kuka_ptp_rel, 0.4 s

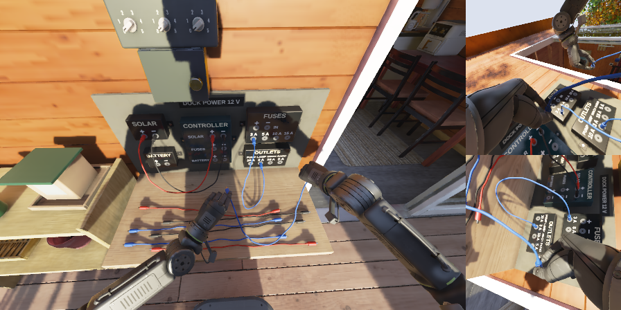R joints -3 50 -7 136 22 -66 -22, 463 -284 194, 51 -47 -72, 67 74 -1, 2, tips 14 30 105, 13 50 106, 5 38 53, -9 36 47, -18 35 43. L joints 1 34 -52 119 61 24 -67, 412 -5 192, 87 -43 -25, -2 47 -88, 1, tips 13 -29 105, 13 -49 106, 6 -38 53, -9 -36 47, -18 -35 43. Torso joints 687. Base. Camera 132 -5 654, 70 -4 -71, -6 -100 0

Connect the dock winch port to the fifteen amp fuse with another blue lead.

R: PTP_REL {A1 9.44, A2 4.09, A3 -2.17, A4 -6.54, A5 14.37, A6 4.35, A7 -9.12}
R: GRIP(0.0)
R: SET_thumb({thumb_x 0.8, thumb_y 6.2, thumb_z -3.1})
R: SET_index({index_x 1.0, index_y -6.0, index_z -3.0})
L: PTP_REL {A1 13.24, A2 -9.05, A3 -8.65, A4 -11.14, A5 -7.75, A6 -7.24, A7 3.84}
L: GRIP(0.0)
